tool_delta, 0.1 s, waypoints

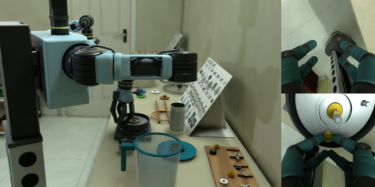R -70 447 1035, -11 99 -10, 69 0 -72, 14, tips 18 -15 131, 19 15 131, -19 5 130, -19 -6 130. L -271 306 1442, 0 100 0, 85 -1 -53, 42, tips 18 29 131, 19 -29 131, -19 -29 131, -19 29 131. Base. Camera 521, 1 31 95, 100 -2 0

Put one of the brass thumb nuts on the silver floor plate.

R502491500510500566486t500507498i500487495m500490495r500510495 L500500500499499500501t500500500i500500500m500499500r500501500 B501500500
